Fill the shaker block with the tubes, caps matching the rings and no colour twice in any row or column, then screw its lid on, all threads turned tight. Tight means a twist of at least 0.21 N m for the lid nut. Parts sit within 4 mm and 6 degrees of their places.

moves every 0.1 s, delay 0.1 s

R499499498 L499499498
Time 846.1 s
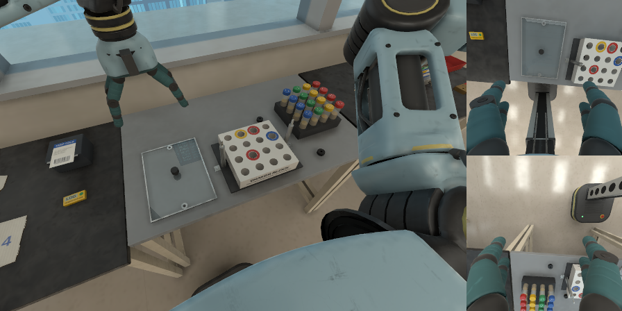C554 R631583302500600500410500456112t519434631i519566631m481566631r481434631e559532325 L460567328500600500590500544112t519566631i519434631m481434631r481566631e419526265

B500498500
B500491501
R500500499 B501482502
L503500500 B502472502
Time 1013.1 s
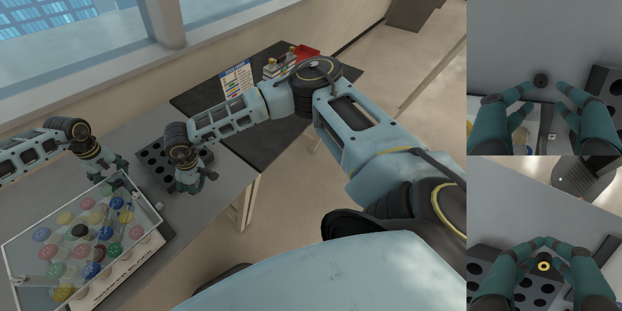C554 R473640321500600501465501406000t518494631i519506631m481519631r481479631e544559329 L403642330500600500561500579033t519525631i519475631m481476631r481525631e399561258

R505495505500454500500
R505495505500451500500t500502499
R504495506500449500500
R503496506500447500500e501494501
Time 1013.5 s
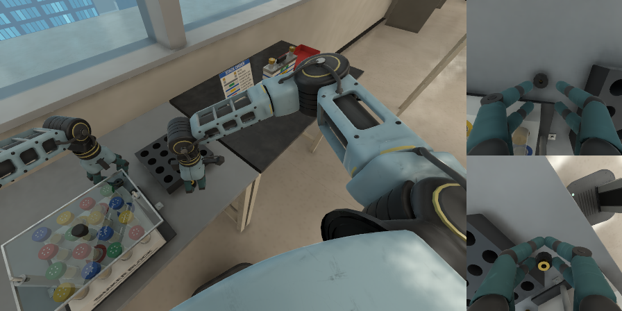C554 R475639322500600500516500401000t518494631i519507631m481519631r481479631e546558329 L403642330500600500561500579033t519525631i519475631m481476631r481525631e399561258

R501496505500446500500
R500496504500445500500
R499495503500444500500
R499496502500443500500
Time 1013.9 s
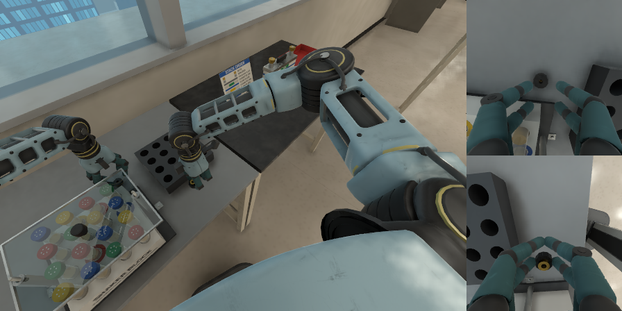C554 R475637324500600500570500429000t518494631i519507631m481519631r481479631e547555329 L403642330500600500561500579033t519525631i519475631m481476631r481525631e399560258

R499497501500443500500
R498498499500443500500
R498498498500444500500
R498499497500445500500
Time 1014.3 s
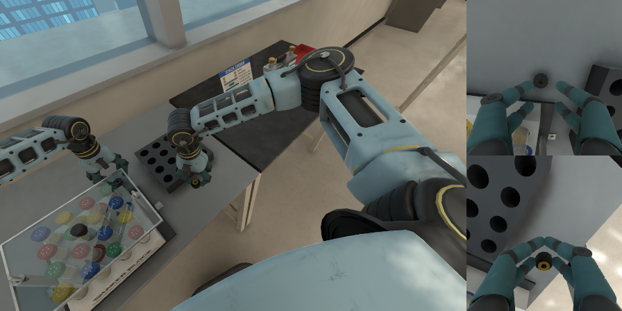C554 R474636325500600500599500487000t518494631i519507631m481519631r481479631e546555329 L403642330500600500561500579033t519525631i519475631m481476631r481525631e399560258

R499500496500446500500e496498500
R499501495500447500500
R500502494500448500500
R501503493500450500500
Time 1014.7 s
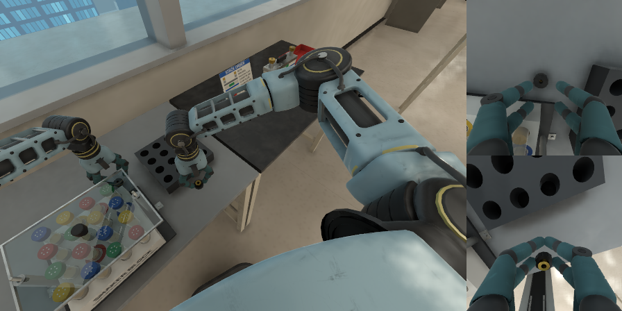C554 R474636324500600500588500548000t518494631i519507631m481519631r481479631e545555329 L403642330500600500561500579033t519525631i519475631m481476631r481525631e399561258

R502503493500453500500
R502503493500455500500
R503503493501458503500
R504503493502461508500
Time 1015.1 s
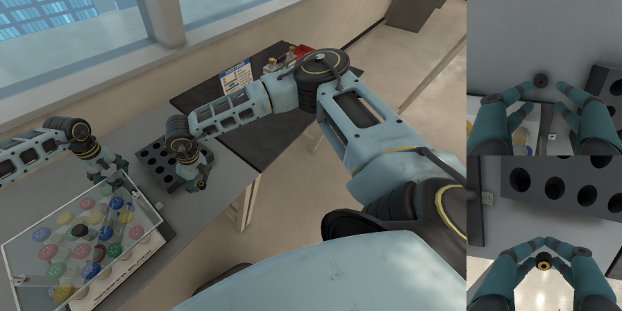C554 R474638322501600500549499587000t518494631i519507631m481519631r481479631e545556329 L403642330500600500561500579033t519525631i519475631m481476631r481525631e399561258

R506502494502465514500
R507502494502469519500
R508502496501476523500
R509502497501486526500e552508496
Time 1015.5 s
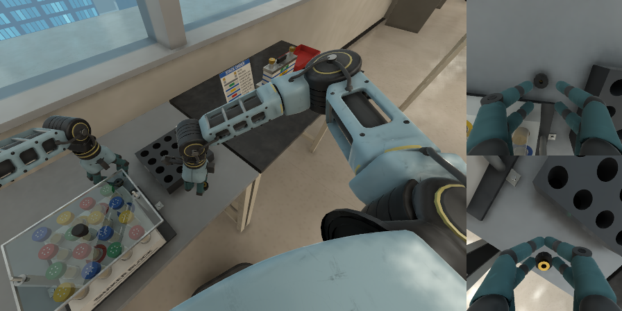C554 R475639320488599501509500600000t518494631i519507631m481519631r481479631e553557330 L403642330500600500561500579033t519525631i519475631m481476631r481525631e399561258

R509503499499494529500e555510492
R509505499498498530500e555514488
R508506499498500531500
R508507499498500532500
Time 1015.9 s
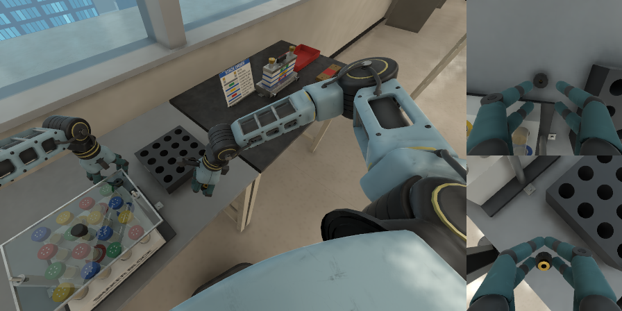C554 R477639320453588498495500600000t518494631i519507631m481519631r481479631e575561326 L403642330500600500561500579033t519525631i519475631m481476631r481525631e399561258

R508507499498500532500
R509509499498500532500
R508510500498501532500
R508511499498501531500
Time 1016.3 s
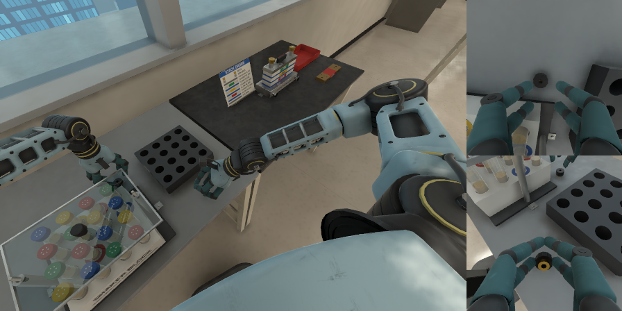C554 R478641320428569497495500600000t518494631i519507631m481519631r481479631e585567321 L403642330500600500561500579033t519525631i519475631m481476631r481525631e399561258

R507511499498500529500
R506511499498500527500
R505510499499500524500
R504508499499500521500
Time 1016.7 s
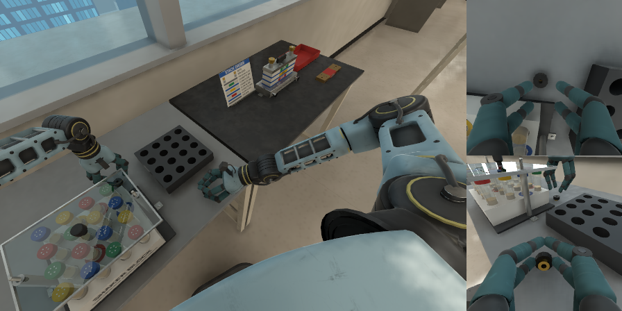C554 R480644320409541496496500600000t518494631i519507631m481519631r481479631e589573317 L403642330500600500561500579033t519525631i519475631m481476631r481525631e399561258

R503507499499500516500
R502506499
hold
R500502499
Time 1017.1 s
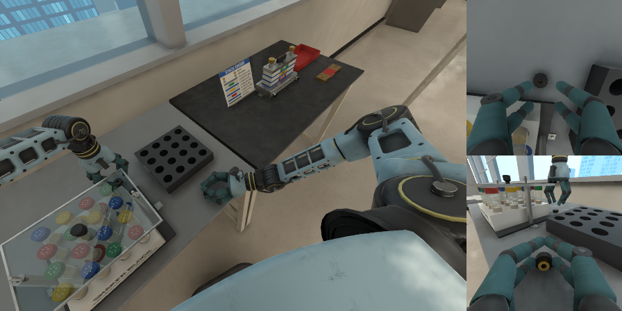C554 R481647320403522496495500600000t518494631i519507631m481519631r481479631e586578317 L403642330500600500561500579033t519525631i519475631m481476631r481525631e399561258

hold
hold
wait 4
R499499498
hold
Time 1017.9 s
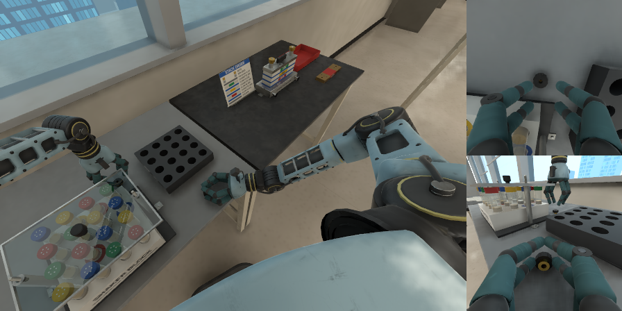C554 R481648320402521496496500600000t518494631i519507631m481519631r481479631e586579317 L403642330500600500561500579033t519525631i519475631m481476631r481525631e399561258

hold
hold
hold
hold
hold
hold
hold
hold
hold
Rt500501499
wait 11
Rt500502500
hold
hold
Rt500502499
hold
hold
Rt500502499
hold
hold
hold
Rt500494500i500504500m500499499r500501499
Rt500483501i500516501m500505500r500496500
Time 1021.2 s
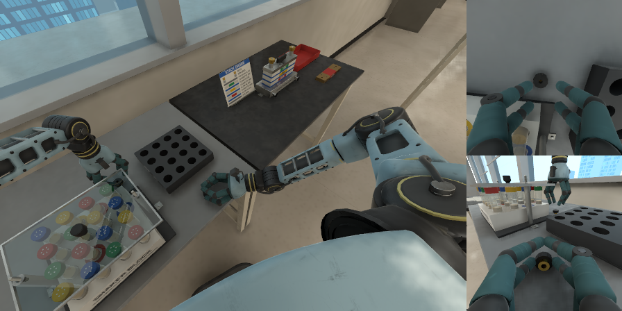C554 R481647320402521496496500600000t518494630i519507630m481519631r481479631e586579317 L403642330500600500561500579033t519525631i519475631m481476631r481525631e399561258

Rt500477501i500523501m500508500r500493500
Rm500509500r500493500
Rm500506500
hold
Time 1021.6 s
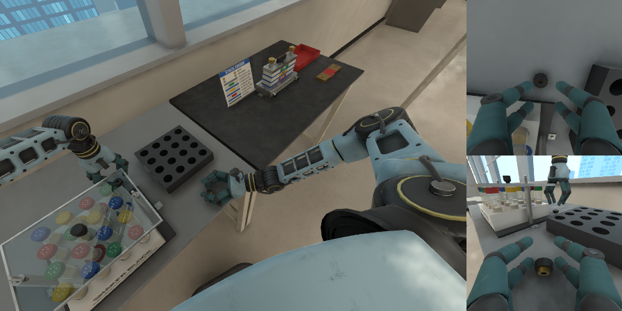C554 R481647320402521496496500600036t518473631i519525632m481526631r481474631e586579317 L403642330500600500561500579033t519525631i519475631m481476631r481525631e399561258

Ri500501500
Rt500501500
hold
hold
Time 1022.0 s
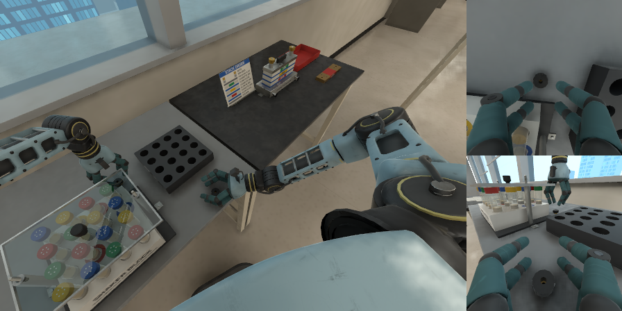C554 R481647320402521496496500600043t518470631i519530632m481529631r481471631e586579317 L403642330500600500561500579033t519525631i519475631m481476631r481525631e399561258

Ri500499500
R500499499
hold
R500498499500500499500
R499497499501500495500
R498494499501500490500
